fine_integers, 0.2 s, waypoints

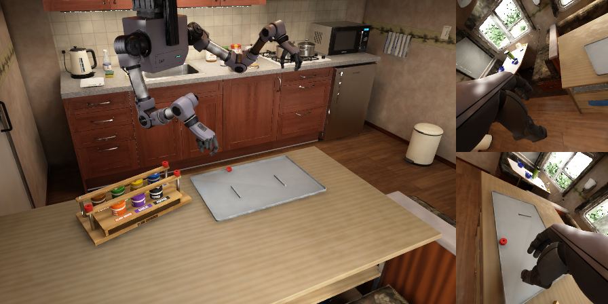R 504 -237 979, 1 -1 -100, 96 29 1, 34, tips 15 22 124, 23 71 125, 5 71 125, -11 40 66, -27 38 59. L 539 459 1214, 0 0 -100, -100 -1 0, 66, tips 15 -6 125, 24 -88 125, 5 -87 126, -11 -40 66, -27 -38 59. Base. Camera 1322 -1231 1673, -51 72 -48, 81 58 1
50396,-23694,97894,18698,25076,10,3432,1538,2210,12411,2269,7147,12486,500,7138,12494,-1132,4023,6615,-2709,3781,5908,53880,45912,121391,-22293,22079,45,6639,1527,-606,12463,2419,-8750,12542,500,-8740,12570,-1130,-3994,6579,-2706,-3767,5903,0,0,0

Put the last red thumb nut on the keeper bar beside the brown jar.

51518,-21697,97100,16452,26615,72,3437,1529,2223,12411,2287,7139,12488,500,7131,12498,-1145,4052,6587,-2736,3774,5917,53886,45922,121405,-22298,22085,51,6643,1532,-592,12445,2454,-8811,12538,500,-8752,12489,-1165,-3997,6501,-2715,-3780,5912,0,0,0
